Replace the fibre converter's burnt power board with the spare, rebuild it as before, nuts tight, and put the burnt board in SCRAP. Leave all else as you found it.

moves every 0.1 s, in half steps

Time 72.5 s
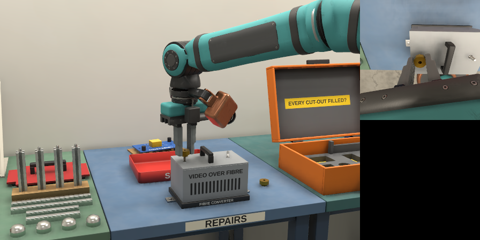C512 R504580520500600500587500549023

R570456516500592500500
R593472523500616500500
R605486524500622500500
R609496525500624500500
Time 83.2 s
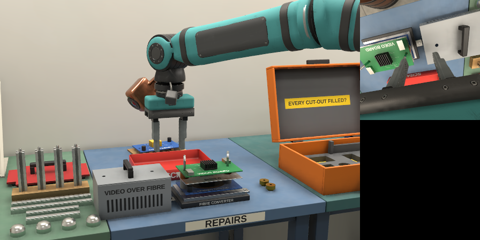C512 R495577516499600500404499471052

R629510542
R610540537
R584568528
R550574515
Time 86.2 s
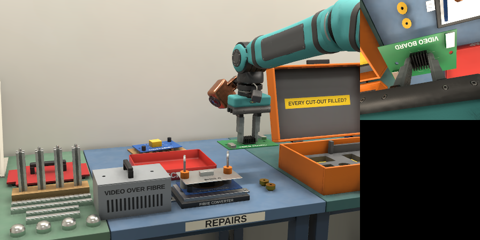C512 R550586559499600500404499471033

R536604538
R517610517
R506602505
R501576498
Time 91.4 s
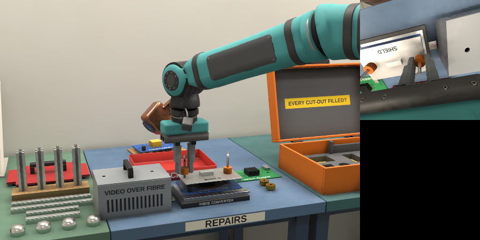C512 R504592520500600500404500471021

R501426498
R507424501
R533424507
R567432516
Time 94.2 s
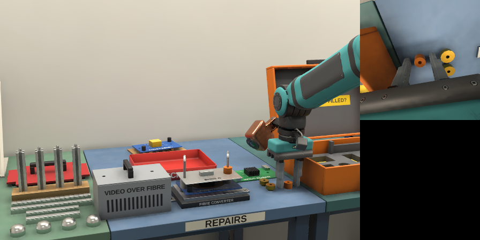C512 R574610538500600500404500471040

R501480498
R497460497
R481430492
R459410487
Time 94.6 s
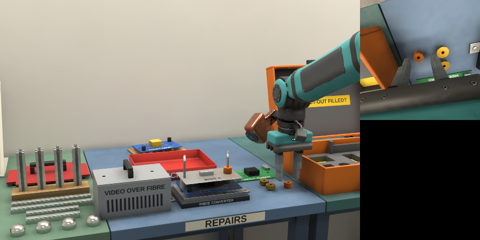C512 R573603538500600500404500471040

R432404482
R410410477
R395420473
R389426471
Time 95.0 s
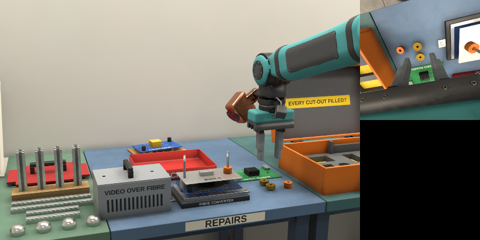C512 R557588534500600501404500471040

R386432471
R386440471
R391468472
R401504475
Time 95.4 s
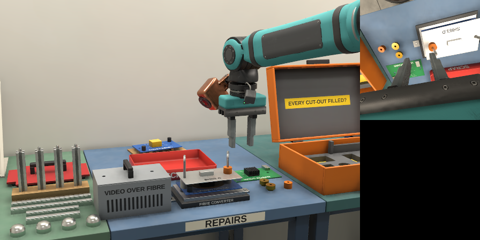C512 R538579530500600500404500471040

R432554482
R466588490
R491590495
R501570498
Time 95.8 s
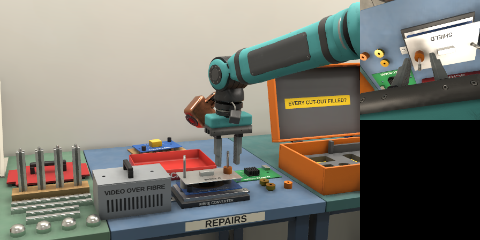C512 R532592528500600500404500471040

R501538498
R501516498500500500500
hold
hold
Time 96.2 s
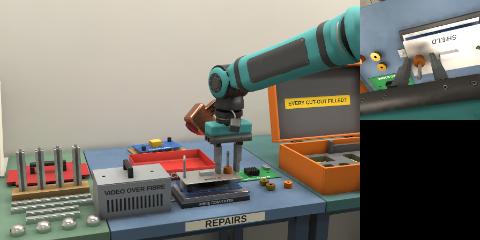C512 R532596528500600500404500471040

R501498498500500500460
hold
hold
hold
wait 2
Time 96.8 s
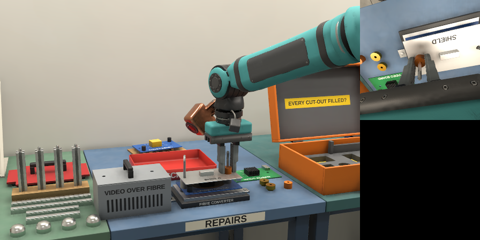C512 R532596528500600500404500471021

R501484498
R501468498
R501446498
R501434498
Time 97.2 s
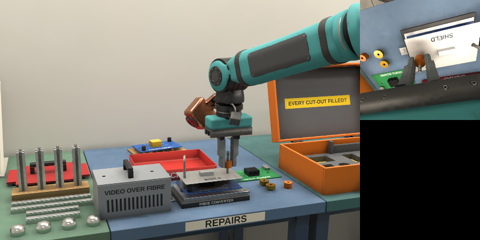C512 R532590528500600500404500471021

R501426498
R507428501
R534446515
R568474531
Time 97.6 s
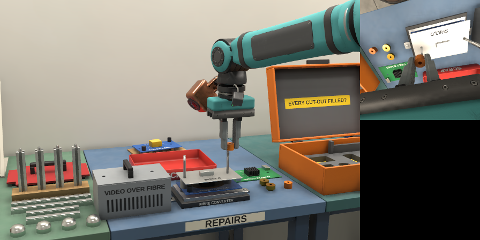C512 R534580529500600500404500471021

R596510544
R610538549
R613556552
R613564552
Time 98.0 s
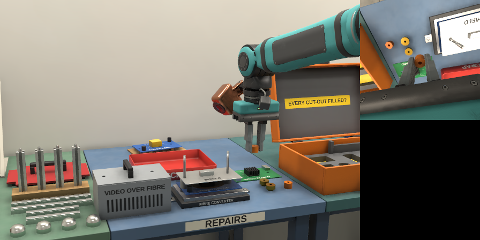C512 R550584537499600500404499471021

R610572549
R602580546
R583590535
R559596526
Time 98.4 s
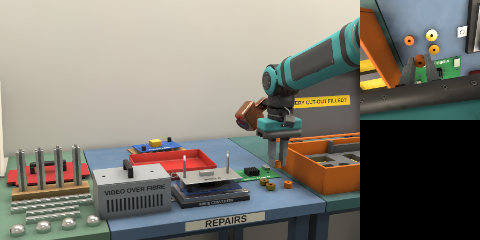C512 R569600545499600500404499471021

R534584512
R515560504
R504530498
R500512497500500500519
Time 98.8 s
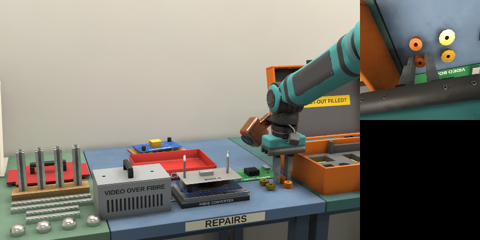C512 R572610547500600500404500471021

hold
hold
hold
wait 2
R500480500
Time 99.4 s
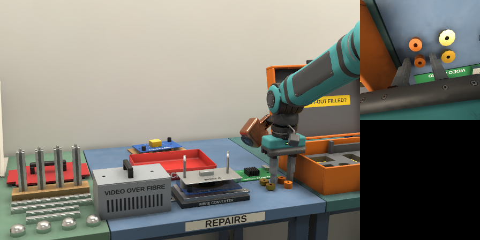C512 R572610547500600500404500471040

R500458500
R501422498
R498394496500500500514
R488376493
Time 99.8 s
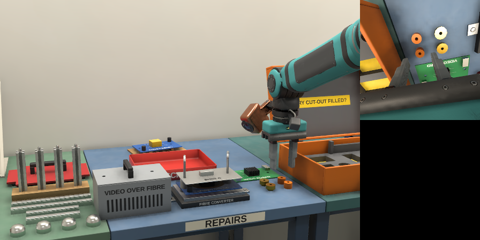C512 R572597547500600500404500471054

R472378487
R444400474
R414428463
R392454452
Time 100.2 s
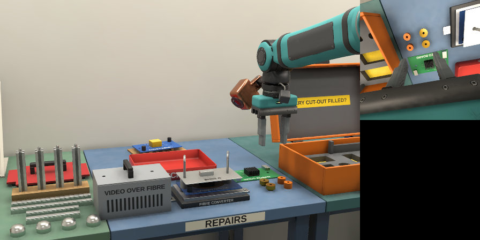C512 R561581542500600500404500471054

R382474449
R378486446
R377490445
R377492445
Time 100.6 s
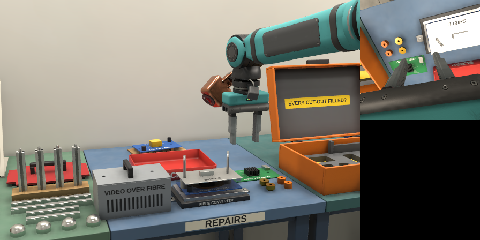C512 R541578534501600500404501471054

R377496445
R382512449
R392532452
R426566467
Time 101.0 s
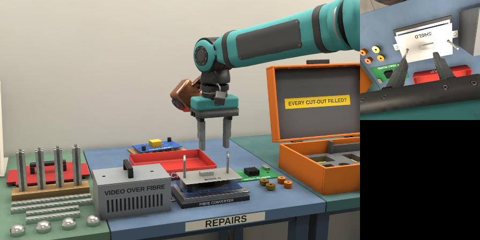C512 R521581525501600500404501471054

R461592481502502501500
R489590494
R500570497
R501538498
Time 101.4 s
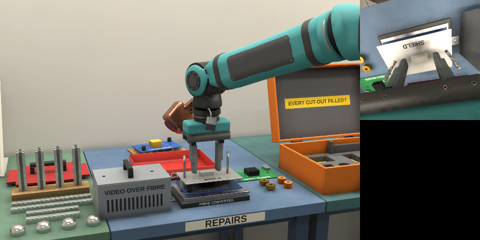C512 R518595524500600500404501472054

hold
hold
hold
R501498498500500500460
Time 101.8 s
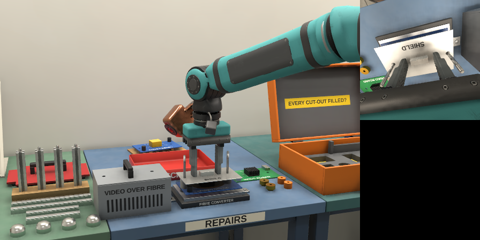C512 R518596524500600500404500472054

R501498498500500500460
R501498498500500500460
R501498498500500500490
R501498498500500500490
R501498498500500500490
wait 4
R501482498
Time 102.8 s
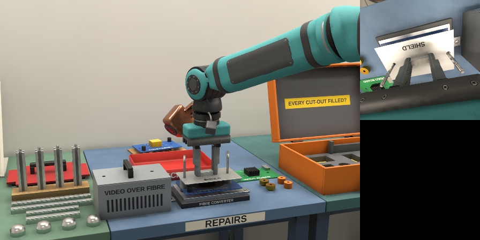C512 R518596524500600500404500472035

R501466498
R501446498
R501432498
R501424498
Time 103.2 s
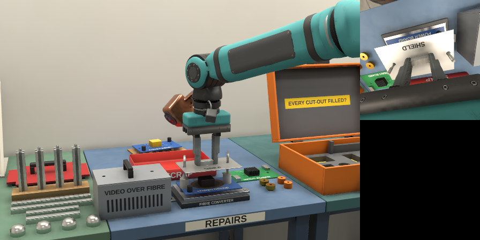C512 R518587524500600500404500472035

R505422504
R516430531
R529444563
R541476594
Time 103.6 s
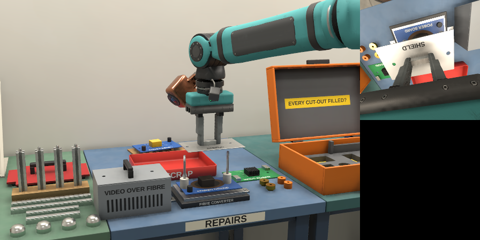C512 R521576530500600500404500472035

R550506612
R555530618500500500500
R557540620
R557542620
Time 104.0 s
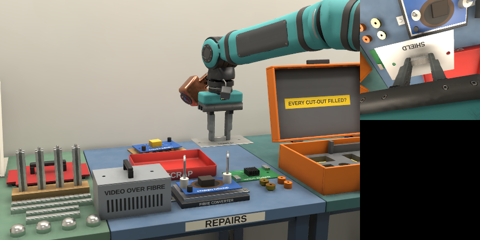C512 R529581551500600499404500472035

R557544620
R557544620
R555546621
R553558614
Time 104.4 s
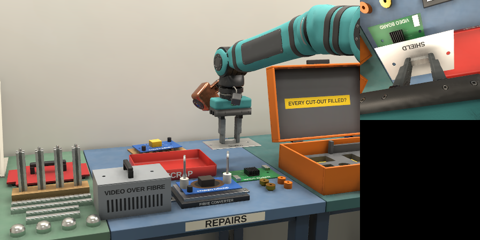C512 R539589571500600500404500472035

R548572605
R536588576
R522594549
R511580522
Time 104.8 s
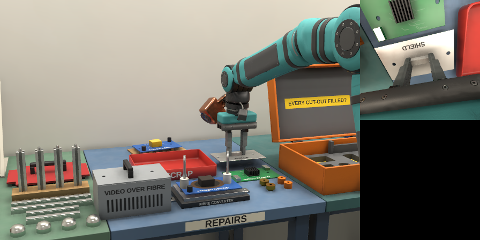C512 R545604584500600500404500472035

R504558508
R501530498
R501512498500500500519
hold
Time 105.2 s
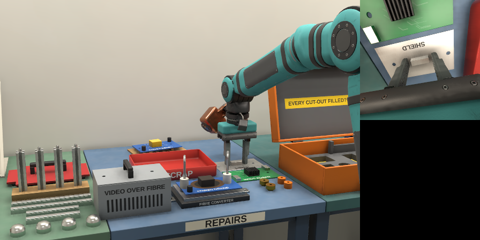C512 R545610585500600500404500472054

hold
hold
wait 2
R492468488
R483442473
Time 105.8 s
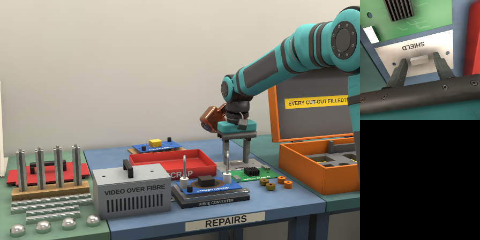C512 R545608584500600500404500472054

R465428442
R448434415500500500486
R436444395
R431448389
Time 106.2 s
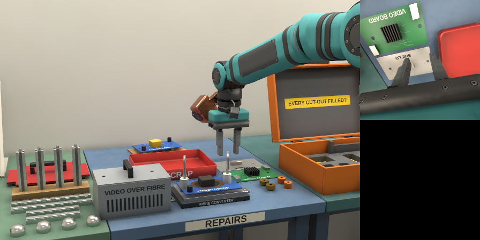C512 R536597570500600500404500472040

R431450386
R430450387
R430450387
R431450389
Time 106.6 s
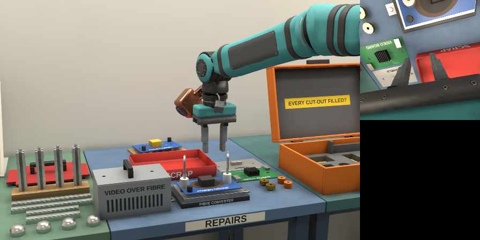C512 R524589551500600500404500472040

R433450387
R431450386
R431452386
R431460389
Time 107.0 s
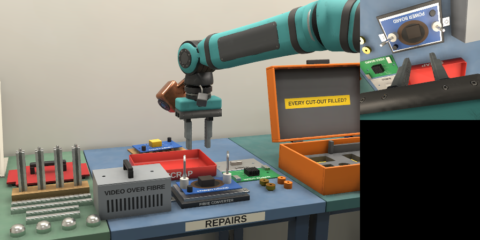C512 R513582534500600500404500472040

R441496405
R454540423
R471584453
R488606477
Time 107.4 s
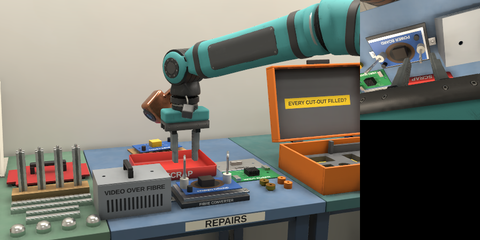C512 R504588520500600500404500472040

R498598493
R501574498
R501540498
hold
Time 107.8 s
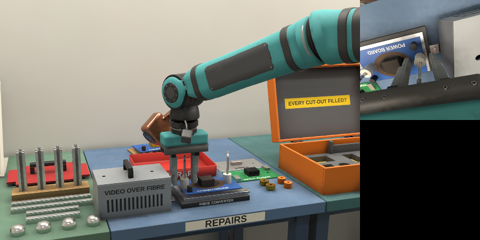C512 R504601520500600499404500472040

hold
hold
R503498500502500501460
hold
hold
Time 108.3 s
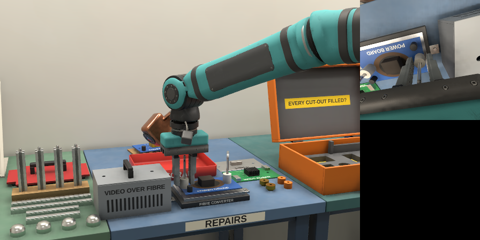C512 R504601520500600500404500472021

R501496498
hold
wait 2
R501476498
R501452498
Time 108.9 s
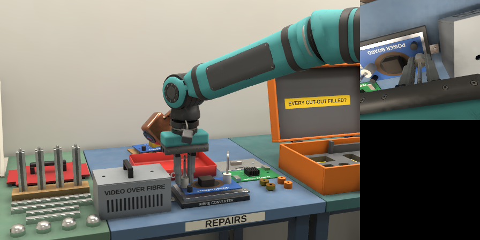C512 R504599520500600500404500472021

R501424498
R501408498
R500402500
R506402499
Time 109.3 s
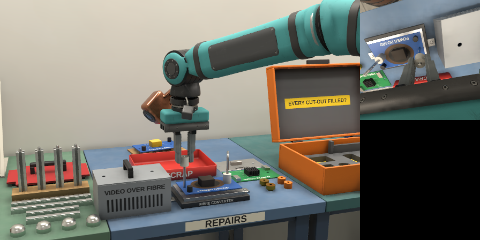C512 R504584520500600500404500472021

R533416504
R566434508
R600462510
R618486515
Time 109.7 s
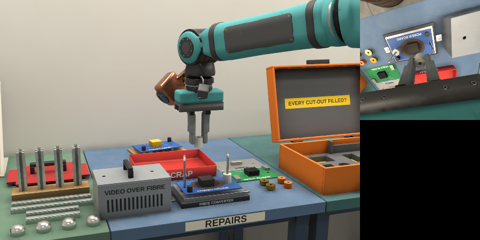C512 R515574521499600500404499472021

R628502515
R629510516
R629512516
R629512516
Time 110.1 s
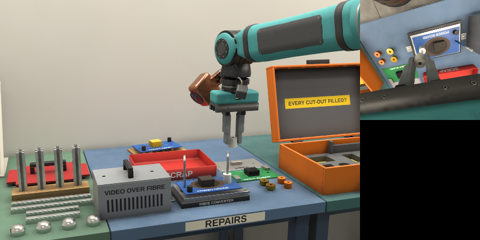C512 R537576524499600500404499472021

R629514516
R629514516
R629516516
R627520517
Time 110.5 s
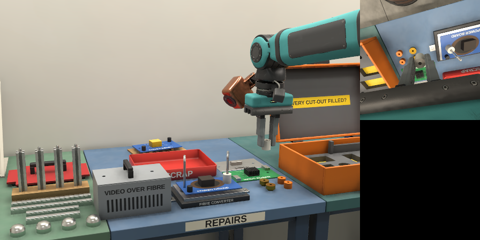C512 R559578527499600500404499472021

R621536514
R606558513
R576588509
R545606506
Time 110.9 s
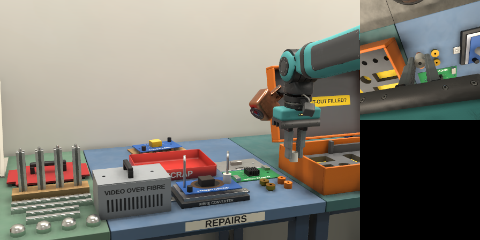C512 R575589529499600500404499472021

R520612501
R507604501
R503580497
R501554498
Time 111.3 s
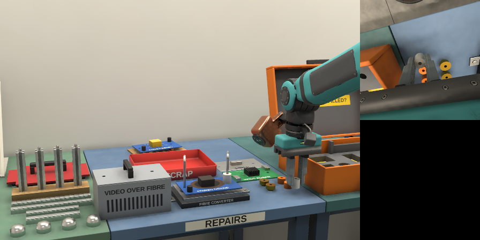C512 R577606530500600500404500472021

R500526497
R501510498500500500519
hold
hold
hold
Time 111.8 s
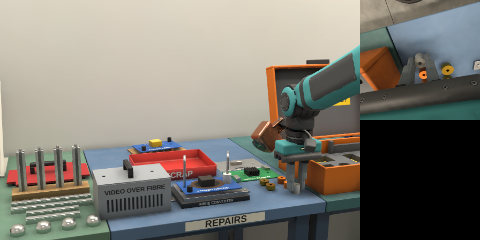C512 R577609529500600500404500472021

hold
hold
hold
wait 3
R498478499
